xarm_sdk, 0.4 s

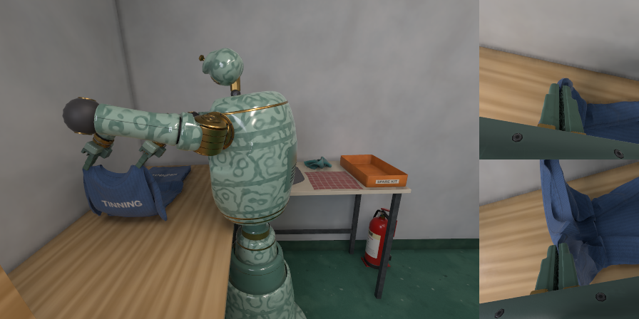R 413 175 1081, 63 23 -74, 32 -95 -3, 3. L 613 244 1079, 58 23 -78, 33 -94 -4, 3. Base. Camera -265 818 1357, 35 -88 -31, -93 -36 -4
right.set_servo_cartesian([412.5, 174.8, 1080.5, -178.0, -42.1, 17.2])
right.set_gripper_position(19)
left.set_servo_cartesian([612.8, 244.4, 1078.8, -177.3, -39.0, 17.5])
left.set_gripper_position(22)
base.move(0.0, 0.0, 0.0)

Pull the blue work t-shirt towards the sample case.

right.set_servo_cartesian([421.7, 145.1, 1080.0, -178.0, -42.1, 14.1])
right.set_gripper_position(43)
left.set_servo_cartesian([625.8, 205.1, 1079.5, -177.6, -39.2, 14.5])
left.set_gripper_position(44)
base.move(-0.2, 6.9, 2.7)
